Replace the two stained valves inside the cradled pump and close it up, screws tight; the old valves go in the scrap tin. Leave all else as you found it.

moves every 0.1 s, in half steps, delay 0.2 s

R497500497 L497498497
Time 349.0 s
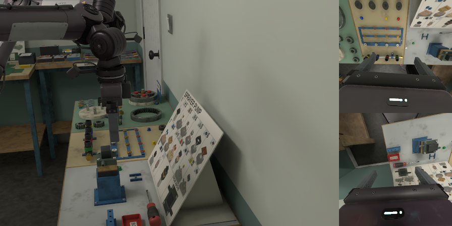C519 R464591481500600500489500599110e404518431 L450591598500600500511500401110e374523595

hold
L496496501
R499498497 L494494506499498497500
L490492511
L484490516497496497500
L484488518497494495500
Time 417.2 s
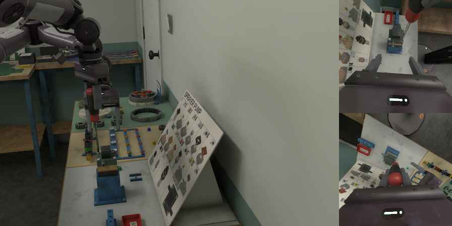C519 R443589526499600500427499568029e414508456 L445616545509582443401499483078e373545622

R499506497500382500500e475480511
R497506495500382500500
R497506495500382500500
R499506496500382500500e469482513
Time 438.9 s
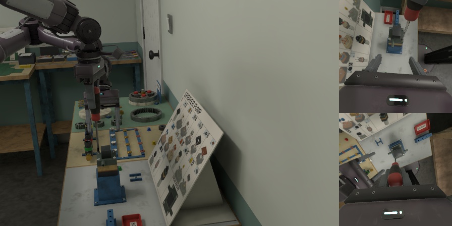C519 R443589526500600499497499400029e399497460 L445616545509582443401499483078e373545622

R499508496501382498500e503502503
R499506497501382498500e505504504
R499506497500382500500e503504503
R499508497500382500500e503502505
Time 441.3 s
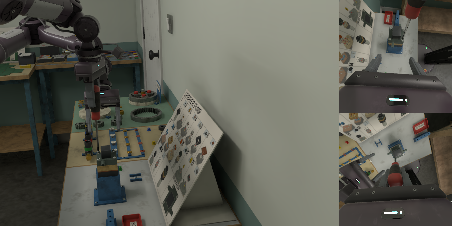C519 R443588526500600499471499404029e412507456 L445616545509582443401499483078e373545622

R497498497500616500500e500502506
R497498497498616499500e500502506
R499498497498614499500e503504505
R499500497500614500500e503504503
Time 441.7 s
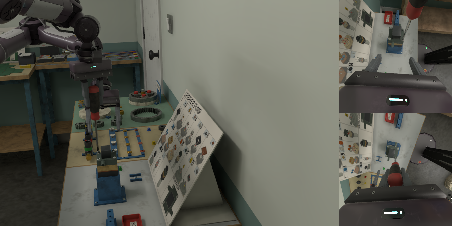C519 R443588526499600499408499461029e412506456 L445616545509582443401499483078e373545622

R497500497500614500500e504504501
R497498497500616500500e506506502
R497498497500608500500e503504503
R499498497500566500500
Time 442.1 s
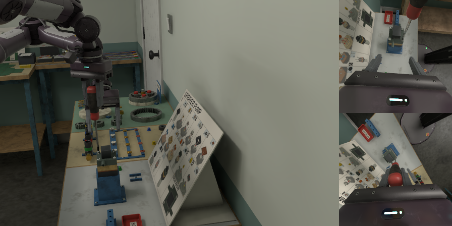C519 R443588526499600499411499545029e413507456 L445616545509582443401499483078e373544622

hold
R496498499500504500500
hold
hold
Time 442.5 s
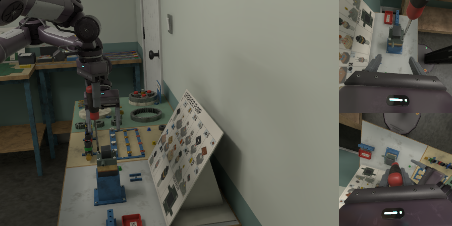C519 R443588526499600500445499583029e413507456 L445616545509582443401499483078e373545622

R497506497
R497514497501492498500
R499510497500450500500
R499506497502406501500e480484510
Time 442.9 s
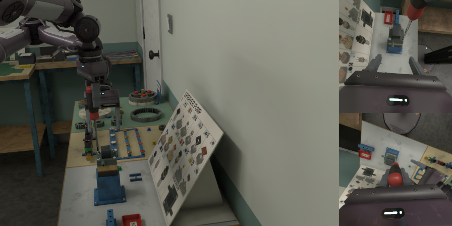C519 R443588526499600500446499584029e413507456 L445616545509582443401499483078e373545622

R499506497502384501500
R497506497500380500500
R497506497500380500500e470478514
R497508497500380500500
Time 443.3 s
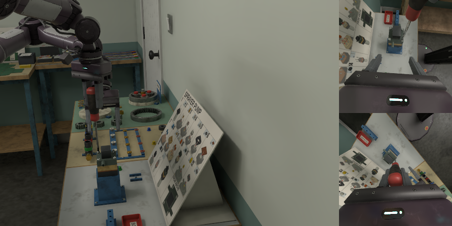C519 R443589526499600500408499540029e410504457 L445616545509582443401499483078e373545622

R497506497500380500500
R497506497500380500500
R497506495500380500500
R497506495500380500500e487494508
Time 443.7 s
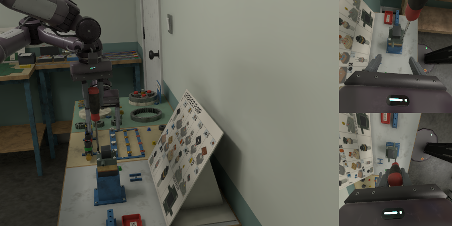C519 R443589526499600499412499453029e403499459 L445616545509582443401499483078e373544622

R497506495500380500500e496500505
R499506496500380500500e503504505
R499508496500380500500e503504503
R499508496500382500500e501502504
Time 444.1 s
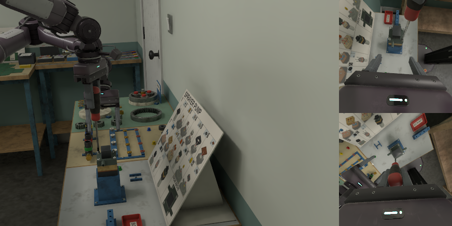C519 R443589526500600499470499404029e399497460 L445616545509582443401499483078e373545622

R499508496500380500500e503504503
R499508496500380500500e505504504
R499508496500380500500e503502503
R499508496500380500500e501502504
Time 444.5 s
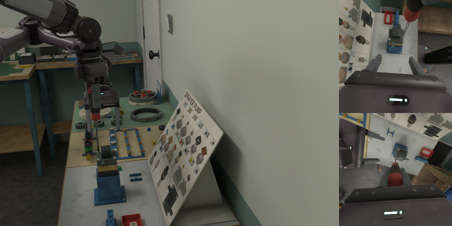C519 R443589526500600500565500424029e399497460 L445616545509582443401499483078e373545622

R499508496501382498500e503504503
R499508497501380498500e503504503
R499508497500380500500e503502505
R499508497500380500500e503502505
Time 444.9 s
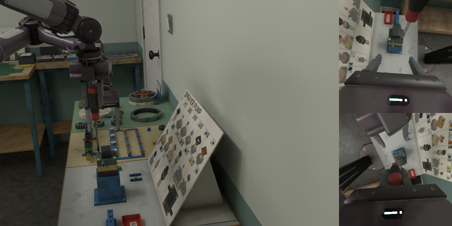C519 R443589526500600500600500503029e398497459 L445616545509582443401499483078e373545622

R499508496502380501500e506504502
R497506495502388501500e506504502
R497494497500430500500
R497484497500482500500
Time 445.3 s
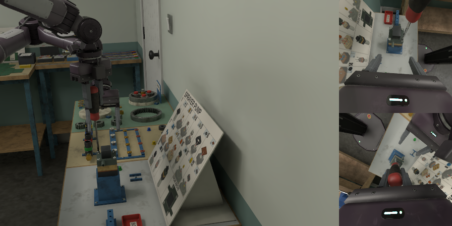C519 R443589526499600500560500580029e398496460 L445616545509582443401499483078e373544622

R499476497501542498500
R497478497501588498500
R497482497500608500500
R499484497500610500500
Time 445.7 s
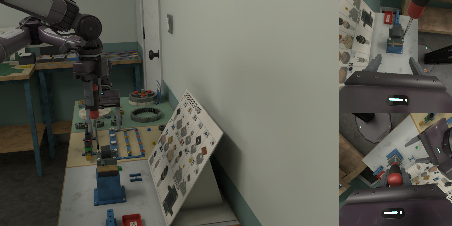C519 R443586526499600500546500589029e398496459 L445616545509582443401499483078e373545622

R499484497500610500500
R499484497500612500500
R497488495500610500500
R499492489498610499500
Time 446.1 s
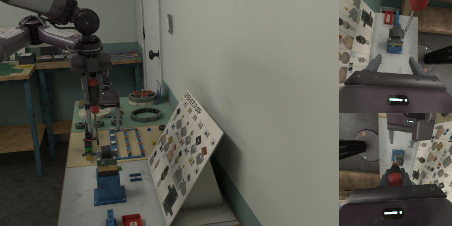C519 R443583526500600501593500536029e402498457 L445616545509582443401499483078e373544622

R499496483498612499500
R500498481500612500500e518514491
R501500477500610500500e506504489
R502498475500610500500e504500489
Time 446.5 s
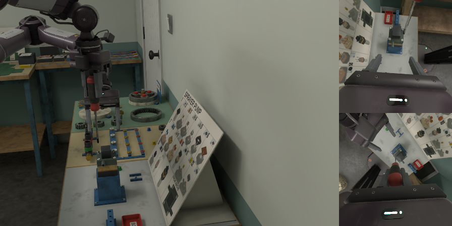C519 R444581524500600500583500444029e408502455 L445616545509582443401499483078e373544622

R500498475498610499500e504500489
R500500475498610499500e502500488
R502500475500612500500e500498487
R503498478500612500500e502500488
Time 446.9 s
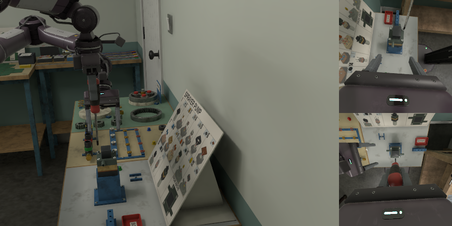C519 R444581520500600500525500403029e409502451 L445616545509582443401499483078e373545622

R500498481498612499500e502500494
R498500487498612499500e501500498
R499504491500612500500e505506497
R497508495500610500500e509508499
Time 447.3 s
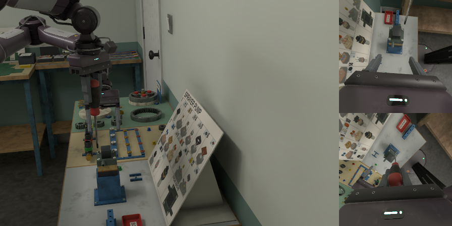C519 R445581515499600499435499424029e409502448 L445616545509582443401499483078e373545622

R497512497500610500500e508506502
R497514497500612500500e512510502
R497514497500612500500e512512502
R499512497498612499500e512512502
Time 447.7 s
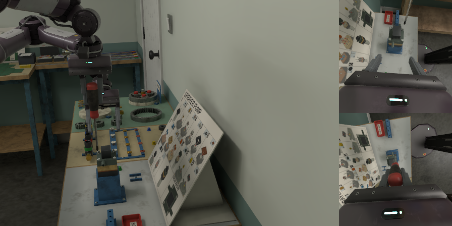C519 R445582515499600499401499487029e410502446 L445616545509582443401499483078e373545622

R499512497498612499500e514512502
R498512499500604500500e517516499
R496512499500564500500
R497508497500522500500
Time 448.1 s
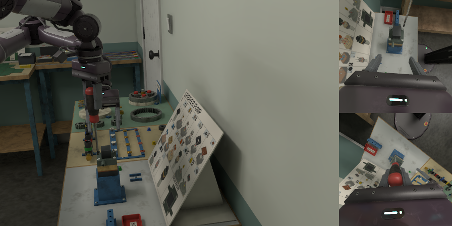C519 R445586515499600499425499566029e413505446 L445616545509582443401499483078e373544622

R497504497
R497502497
hold
hold
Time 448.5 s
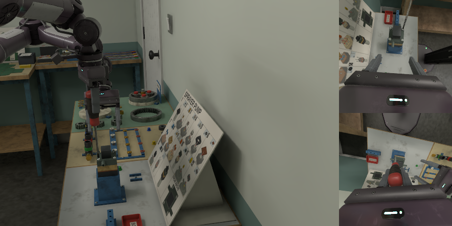C519 R445588515499600500456500590029e415507445 L445616545509582443401499483078e373545622

hold
R497506497501500498500
R497512497501494498500
R497508497501452498500
R499508497500406500500e484486510
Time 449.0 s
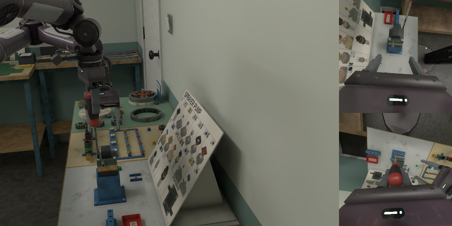C519 R445589515499600500456500590029e415507445 L445616545509582443401499483078e373545622

R499508497500384500500e477480514
R499508497500380500500e475478513
R499508497500380500500e474480515
R499508497500380500500e474480515
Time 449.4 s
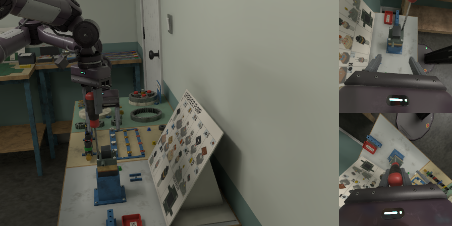C519 R445589515499600500420500560029e412504446 L445616545509582443401499483078e373545622

R497506497500380500500e474482515
R497506497501380498500
R497506497501380498500
R499506497500380500500
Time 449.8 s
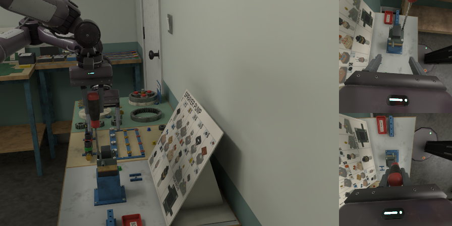C519 R445590515499600500406499465029e405499448 L445616545509582443401499483078e373545622

R499506497498380499500
R499506497499380497500e496498507
R497506495501380498500e509504499
R499506496500382500500e506504500
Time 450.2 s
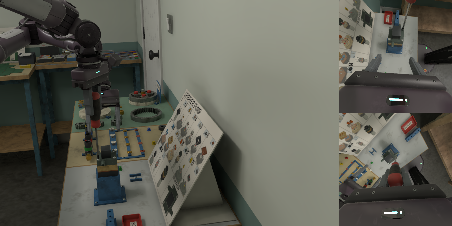C519 R445590515500600500459500409029e400495451 L445616545509582443401499483078e373545622

R499506496500382500500e503502503
R499506496500380500500e503502503
R499506497501380498500e503502503
R499506497501380498500e503504503
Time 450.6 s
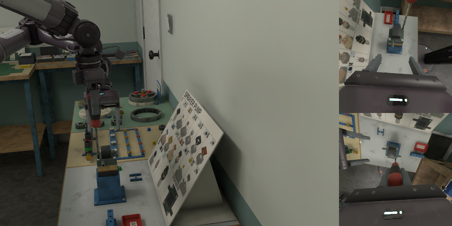C519 R445589515500600500555500416029e400495451 L445616545509582443401499483078e373544622

R499506497501380498500e503504503
R499506497500382500500e503504503
R499506497500382500500e505504504
R499504497500388500500e503502503
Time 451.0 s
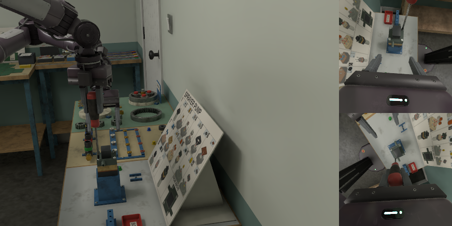C519 R445589515501600500600499491029e399495450 L445616545509582443401499483078e373545622

R499498496501430498500
R499492496501482498500e508502496
R499490497500544500500e519510493
R499494497500590500500
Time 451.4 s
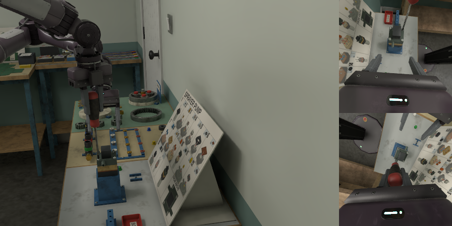C519 R445589515500600500580500560029e399495450 L445616545509582443401499483078e373545622

R499498497500610500500
R499498497501614498500
R497498497501614498500
R497498497500614500500
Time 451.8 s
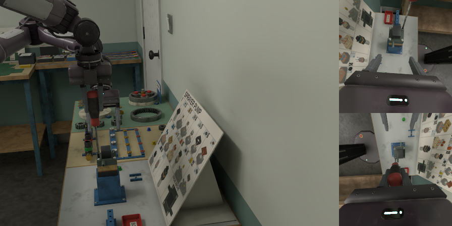C519 R445588515500600500600500509029e404498448 L445616545509582443401499483078e373545622

R497498497502616501500
R498500499500614500500e523520501
R499500497500614500500e515514505
R496498499500614500500
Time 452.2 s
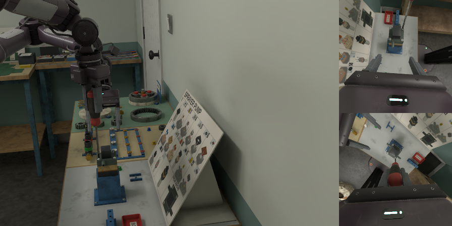C519 R445588514501600500571500429029e411503445 L445616545509582443401499483078e373545622

R497498497500614500500e513514504
R497500497500614500500e504506506
R497498497500616500500e503502505
R497498497500616500500e498500506
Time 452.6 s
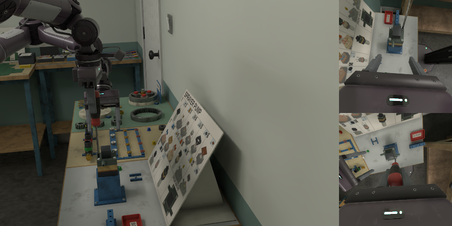C519 R445588515501600500503500400029e414506445 L445616545509582443401499483078e373545622

R499498497500614500500e498500506
R499498497500614500500e503502505
R496498499500614500500e501500504
R497500497501616498500e503504503
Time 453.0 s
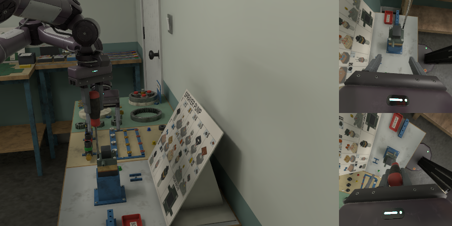C519 R445588514500600499418499442029e413506446 L445616545509582443401499483078e373545622

R497498497500616500500e506506502
R497498497502614501500e501502503
R499498497500614500500
R499500497500608500500
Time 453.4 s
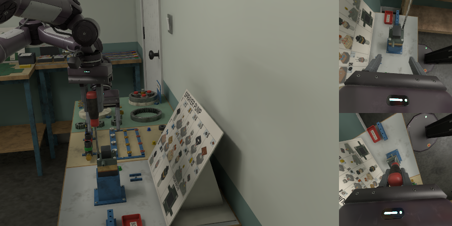C519 R445588515500600500403500526029e414506445 L445616545509582443401499483078e373545622

R497506497500568500500
R497512497500516500500
R497508497500454500500
R497506497500408500500e485484508
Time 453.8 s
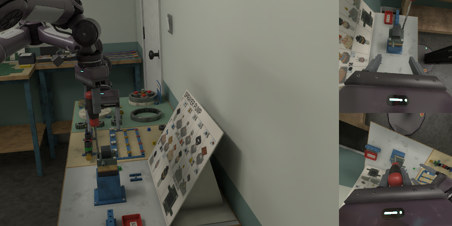C519 R445589515499600500442500581029e417509444 L445616545509582443401499483078e373545622

R497506497500388500500
R498506499500384500500
R499506497500382500500e477478514
R499506497500382500500
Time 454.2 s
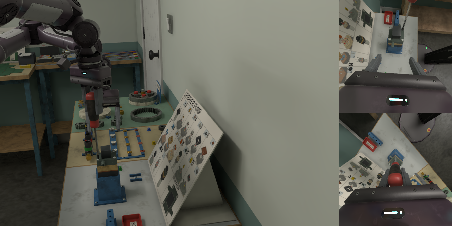C519 R445589514500600500409500542029e414506445 L445616545509582443401499483078e373545622

R497506497500382500500
R497506497500382500500e472480514
R497506497500382500500
R497506497500382500500
